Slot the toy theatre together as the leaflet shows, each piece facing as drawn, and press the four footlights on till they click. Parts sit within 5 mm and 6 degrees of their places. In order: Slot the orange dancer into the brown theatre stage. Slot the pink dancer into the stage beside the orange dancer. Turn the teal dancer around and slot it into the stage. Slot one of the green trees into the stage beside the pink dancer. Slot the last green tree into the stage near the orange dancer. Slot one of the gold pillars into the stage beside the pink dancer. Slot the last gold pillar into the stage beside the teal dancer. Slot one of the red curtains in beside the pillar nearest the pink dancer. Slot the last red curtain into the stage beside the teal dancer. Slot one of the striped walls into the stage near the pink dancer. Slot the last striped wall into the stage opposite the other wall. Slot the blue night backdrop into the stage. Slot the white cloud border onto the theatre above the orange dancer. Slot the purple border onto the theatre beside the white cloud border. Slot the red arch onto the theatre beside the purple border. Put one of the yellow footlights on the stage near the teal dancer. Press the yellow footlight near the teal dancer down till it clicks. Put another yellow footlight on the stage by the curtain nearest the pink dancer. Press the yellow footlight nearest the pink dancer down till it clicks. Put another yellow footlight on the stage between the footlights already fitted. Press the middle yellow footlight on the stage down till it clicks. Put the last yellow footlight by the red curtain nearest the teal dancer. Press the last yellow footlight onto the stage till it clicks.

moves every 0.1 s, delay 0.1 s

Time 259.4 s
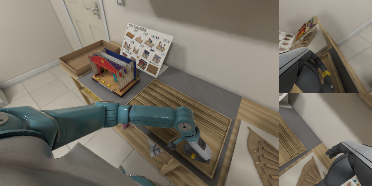C549 R611563260500600500548500588096t515488623i521606624m504606625e621568195 L555635279498600496413500549005t518468606i519440608m507455564e468593306 E528549

L469499525500481500500
L469499524500482501500
L469499525500482501500
L469500525500482500500
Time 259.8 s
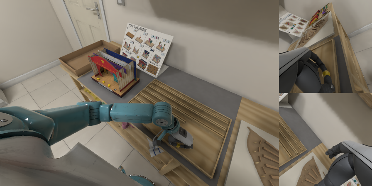C549 R611563260500600500548500588096t515488623i521606624m504606625e621569196 L542634289499600495402500522005t518468606i519440608m507455564e451595308 E528549

L469500525500482500500
L469499525500481500500
L469499525500481500500
L469499525500482500500
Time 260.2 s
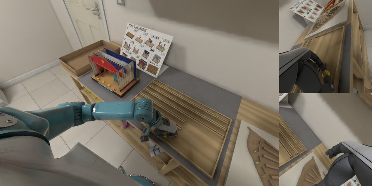C549 R611563260500600500548500588096t515488623i521606624m504606625e621569196 L528634300501600495400500494005t518468606i519440608m507455564e434595307 E528549

L469499525500482501500
L469500525500482501500
L469500525500482500500
L469499525500481500500
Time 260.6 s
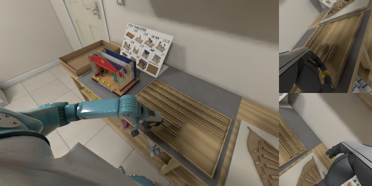C549 R611563260500600500548500588096t515488623i521606624m504606625e621568196 L515634311502600495406500467005t518468606i519440608m507455564e420593304 E528549

L469499524500481501500
L469500525500482501500
L469499525501482500500
L469499525501481500500
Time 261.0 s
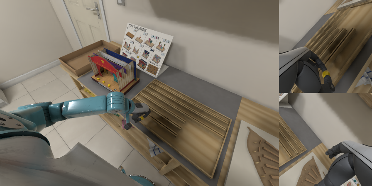C549 R611563260500600500548500588096t515488623i521606624m504606625e621568196 L501633322503600495418500442005t518468606i519440608m507455564e408589301 E528549

L469499525500481500500e481486496
L469499525500482500500
L469499525500482501500
L469500525500481501500
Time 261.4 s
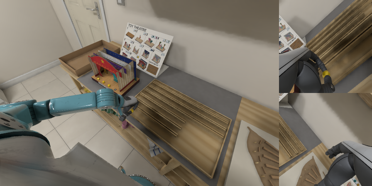C549 R611563260500600500548500588096t515488623i521606624m504606625e621568195 L488633333505600497438500422005t518468606i519440608m507455564e400583299 E528549

L469499525500481500500
L469499524500482500500
L469499525501482501500t499499499i500505497
L469499525501481501500
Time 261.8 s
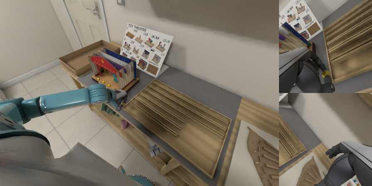C549 R611563260500600500548500588096t515488623i521606624m504606625e621569196 L474632344505600498462500408005t518468606i519440608m507455564e394578297 E528549

L469499525500481500500
L469499525500482500500
L469499525500482500500e496493501
L469499524500481501500e498494502
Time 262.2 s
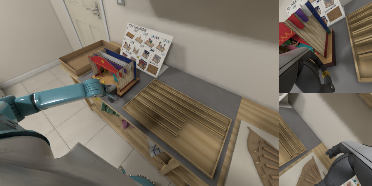C549 R611563260500600500548500588096t515488623i521606624m504606625e621568196 L461632355506600499489500401005t518468606i518440608m507455564e391575296 E528549

L476500525500483501500
L487502525501488500500
L499505523501493500500
L508506520
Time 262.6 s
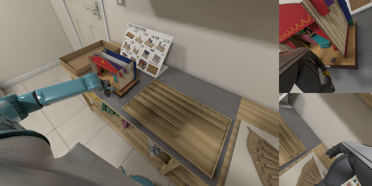C549 R611563260500600500548500588096t515488623i521606624m504606625e621569195 L452633366506600501511500401005t518468606i518440608m507455564e392575298 E528549

L510505514
L506502507
hold
hold
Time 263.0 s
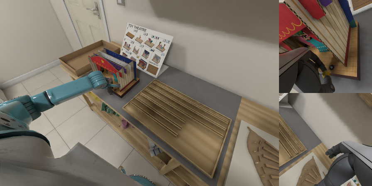C549 R611563260500600500548500588096t515488623i521606624m504606625e621569196 L455634371505600501512500401005t518468606i518440608m507455564e398580300 E528549

hold
L503500504
L506500508
L507501510
L507501509
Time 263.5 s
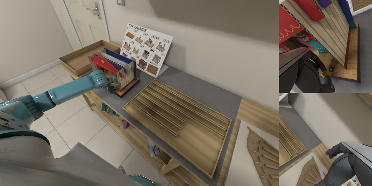C549 R611563260500600500548500588096t515488623i521606624m504606625e621569196 L457634373505600501512500401005t518468606i518440608m507455564e400581301 E528549

L506502507
L503503504
L501504502
L500504500i501504498
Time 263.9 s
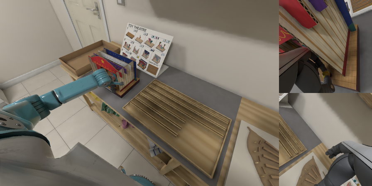C549 R611563260500600500548500588096t515488623i521606624m504606625e621569195 L459635376505600501512500401005t518468606i518440608m507455564e403583303 E528549

Lt500499500i500501500
L500502499t500501500i500499500
Lt500502500i500499500
Lt500503500i500498500
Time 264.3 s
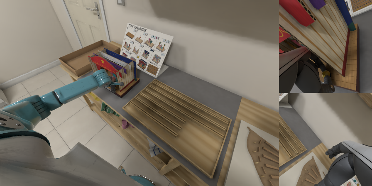C549 R611563260500600500548500588096t515488623i521606624m504606625e621569195 L459636376505600501512500401005t518468606i518439608m507455564e404583303 E528549

Lt500503500i500498500
Li500497500
hold
L500499500m500501503
L500495500m500501506
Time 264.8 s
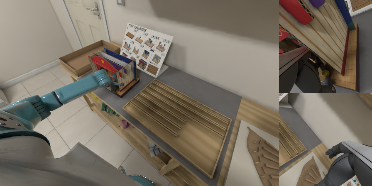C549 R611563260500600500548500588096t515488623i521606624m504606625e621569195 L459636376505600501512500401011t518472606i518436608m507455564e404584302 E528549

L499491500m500501507
L500490500m500500506
L500491499m500500504
L499494500
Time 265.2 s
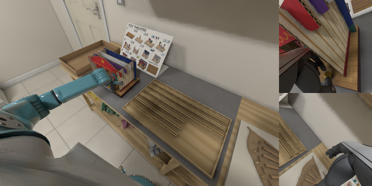C549 R611563260500600500548500588096t515488623i521606624m504606625e621569195 L459633376505600501512501401010t518472606i518435608m507457571e403583303 E528549

Lm500500502
L500500500
hold
Lt500497500i500503500
Lt500495500i500505500
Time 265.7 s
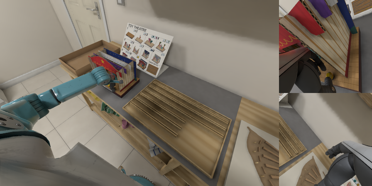C549 R611563260500600500548500588096t515488623i521606624m504606625e621569195 L459632376505600501512500401010t518472606i518435608m507457574e403582303 E528549

Li500505500
Li501505500
Lt500498500i501505500
Lt500498500i501505500
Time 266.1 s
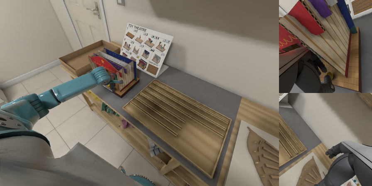C549 R611563260500600500548500588096t515488623i521606624m504606625e621569195 L459632376505600501512500401002t518467606i519441608m507457574e403582303 E528549

Lt499498500i500505500
Lt499497500i500505500
Lt500497500
Lt500497500
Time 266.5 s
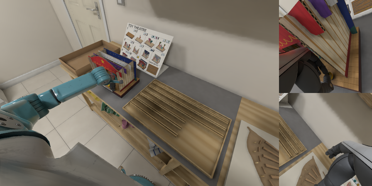C549 R611563260500600500548500588096t515488623i521606624m504606625e621569195 L459632376505600501512500401000t517464606i519447608m507457574e403582303 E528549

Lt500497500
L500503500t500496500
L500507500t500495500
L500508499t500499499i500502499
L500509499t501495496i501507496m500500498
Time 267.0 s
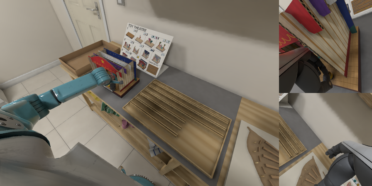C549 R611563260500600500548500588096t515488623i521606624m504606625e621569196 L459633376505600501512501401000t517460607i519448608m507457574e403582303 E528549

L500511499t502491494i502511493m500500497
L500511498t503487492i503513491m500500497
L500509498i503512493m500500497
Lm500500497
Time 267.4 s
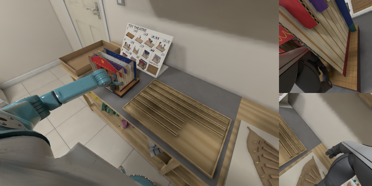C549 R611563260500600500548500588096t515488623i521606624m504606625e621569196 L459635376505600502512501401000t517460605i520450606m507457572e403583303 E528549

Lm500500497
Lm500500497
L500506498t502487493
L499498497t501495498i501503497m499500500
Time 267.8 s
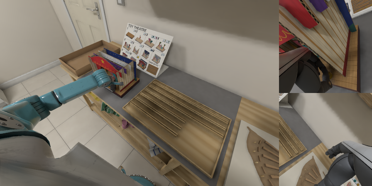C549 R611563260500600500548500588096t515488623i521606624m504606625e621569196 L459635376506600502512501401000t517460605i519450606m507456568e403583303 E528549

L497490494t499509501i498486501m499500502
L489488486t499521502i497475501
L482490475t499522502m500500502e472479490
L481489470t499516501i498485500m500500502
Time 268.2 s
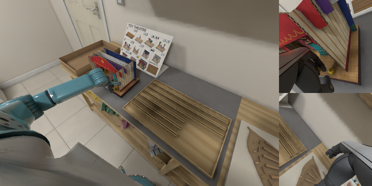C549 R611563260500600500548500588096t515488623i521606624m504606625e621569195 L456631371505600501512501401012t516472607i517433608m506457569e400581301 E528549

L485484469m500500505
L491476471
L497469473
L500466474
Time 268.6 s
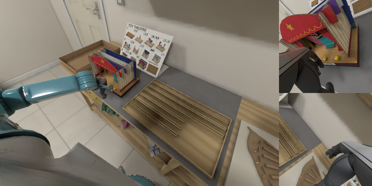C549 R611563260500600500548500588096t515488623i521606624m504606625e621568196 L450623358505600502512501401027t516483607i516423607m506457574e387568297 E528549

L500467476
L500472480
L501478485e494467504
L501488492e497482502
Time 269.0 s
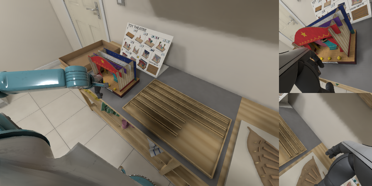C549 R611563260500600500548500588096t515488623i521606624m504606625e621568196 L450610349505600502512501401027t516483607i516423607m506457574e382552298 E528549

L500496497499501500500e499493500
Le500500499
hold
hold
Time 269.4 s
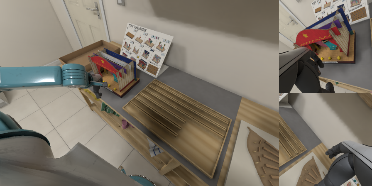C549 R611563260500600500548500588096t515488623i521606624m504606625e621569195 L450608347505600501511500401027t516483607i516423607m506457574e382548298 E528549

hold
hold
hold
hold
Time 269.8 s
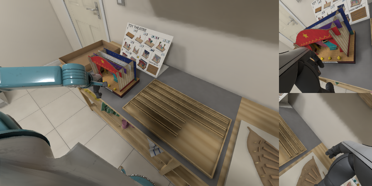C549 R611563260500600500548500588096t515488623i521606624m504606625e621569196 L450608347505600501511500401027t516483607i516423607m506457574e382548298 E528549

hold
hold
hold
hold
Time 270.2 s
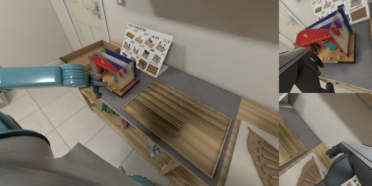C549 R611563260500600500548500588096t515488623i521606624m504606625e621569196 L450608347505600501511500401027t516483607i516423607m506457574e382548298 E528549

done
